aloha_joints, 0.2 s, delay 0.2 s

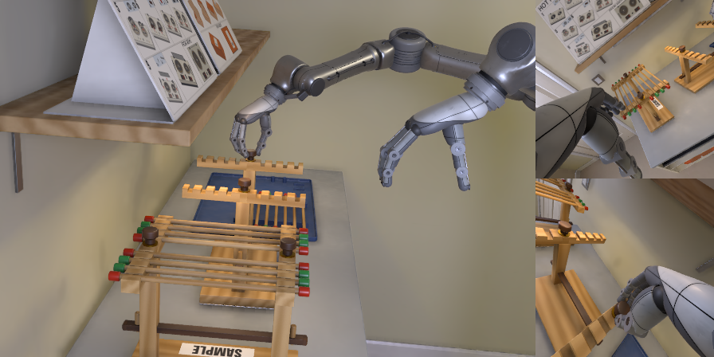R joints 91 49 -95 74 92 -40 21, 838 -199 306, 0 0 -100, 90 44 0, 20, tips 16 33 134, 26 69 135, 6 69 135, -11 65 132. L joints 22 86 8 130 80 -89 46, 519 431 461, 0 0 -100, -100 0 0, 104, tips 9 10 133, 25 -112 135, 6 -113 135, -11 -113 131. Torso joints 892. Base. Camera 734 1394 755, 3 -95 -31, -100 -6 6
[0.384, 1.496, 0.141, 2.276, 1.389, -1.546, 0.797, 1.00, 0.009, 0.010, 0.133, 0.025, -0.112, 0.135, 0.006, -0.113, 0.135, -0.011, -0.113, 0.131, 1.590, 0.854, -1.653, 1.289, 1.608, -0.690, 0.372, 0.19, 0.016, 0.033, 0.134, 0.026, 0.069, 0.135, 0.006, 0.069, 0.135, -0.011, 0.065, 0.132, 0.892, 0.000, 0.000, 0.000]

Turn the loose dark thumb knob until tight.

[0.384, 1.496, 0.142, 2.277, 1.389, -1.546, 0.797, 1.00, 0.009, 0.010, 0.133, 0.025, -0.112, 0.135, 0.006, -0.113, 0.135, -0.011, -0.113, 0.131, 1.609, 0.860, -1.704, 1.334, 1.494, -0.675, 0.588, 0.06, 0.017, 0.044, 0.131, 0.024, 0.062, 0.133, 0.006, 0.064, 0.133, -0.011, 0.065, 0.132, 0.892, 0.000, 0.000, 0.000]
